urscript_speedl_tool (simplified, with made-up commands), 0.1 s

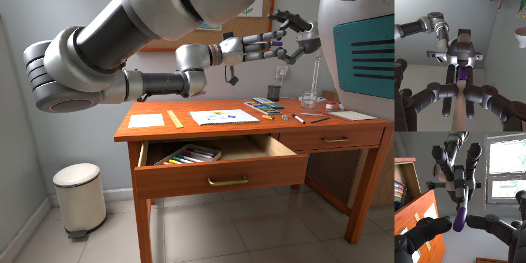R 239 -46 688, -97 17 -17, -17 -99 -3, 17, tips 0 -20 129, 23 80 144, 0 16 131, -23 80 144. L 206 -41 680, 97 -18 17, -18 0 98, 5, tips 0 13 129, 23 -78 145, 0 -9 131, -23 -77 146. Base. Camera 1013, 0 32 95, 100 0 0

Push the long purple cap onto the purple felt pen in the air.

right: speedl(in_tool([0.000, 0.000, -0.065, 0.00, 0.00, 0.00]), a=5)
right: rq_move(206)
right: set_thumb([0.000, 0.012, -0.003])
right: set_index([0.000, 0.037, -0.029])
right: set_middle([0.000, -0.009, 0.000])
right: set_ring([0.000, 0.036, -0.029])
left: speedl(in_tool([0.000, 0.000, 0.000, 0.00, 0.00, 0.00]), a=5)
left: rq_move(255)
left: set_thumb([0.000, 0.000, 0.000])
left: set_index([0.000, 0.000, 0.000])
left: set_middle([0.000, 0.000, 0.000])
left: set_ring([0.000, 0.000, 0.000])
set_base([0.000, 0.000, 0.00])
